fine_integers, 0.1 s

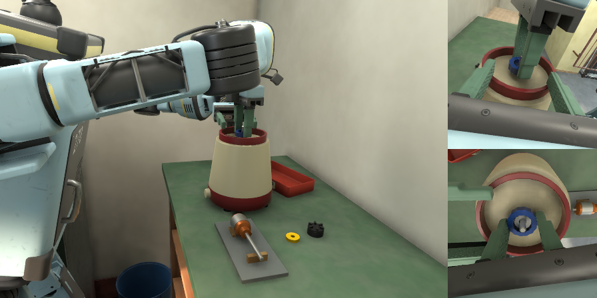R 480 38 198, 0 0 -100, 19 -98 0, 39. L 482 83 205, -8 -99 -15, -100 8 0, 76. Base. Camera 221 -726 399, 25 92 -30, 97 -25 3
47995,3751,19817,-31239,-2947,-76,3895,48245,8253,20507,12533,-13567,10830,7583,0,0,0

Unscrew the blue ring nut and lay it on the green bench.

48132,3792,19917,-29975,-9244,-62,2919,48251,8258,19456,12650,-13842,10783,7600,3,9,1
